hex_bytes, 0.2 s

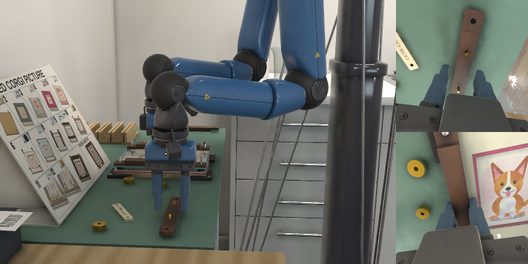R -93 375 1278, 0 100 0, 7 0 100, 25. L -52 384 1005, 0 100 0, 100 0 -7, 42. Base. Camera 418, 0 23 97, 100 0 0

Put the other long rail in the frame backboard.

8008008008008008009E78037FE8AB8008008008DA800800800
